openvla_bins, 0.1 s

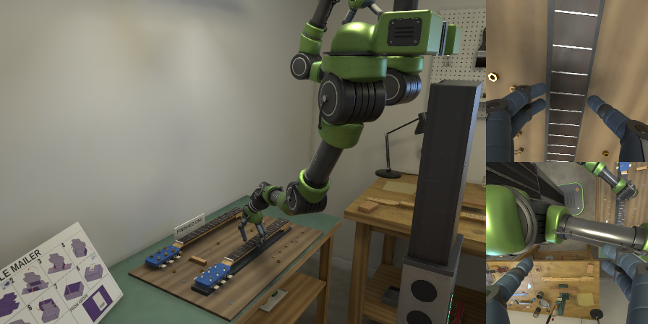R 416 -441 1313, 11 98 14, -82 1 57, 90, tips 0 -54 146, 12 53 147, -12 53 147. L 39 326 1591, 1 96 28, -83 -15 53, 54, tips 0 36 145, 12 -35 147, -12 -35 147. Base. Camera 1672, 1 -96 -27

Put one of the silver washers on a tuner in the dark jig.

128 128 128 128 128 128 182 128 128 128 128 128 128 128 128 128 127 123 126 127 128 129 109 128 128 128 128 128 128 128 128 128 128 128 128
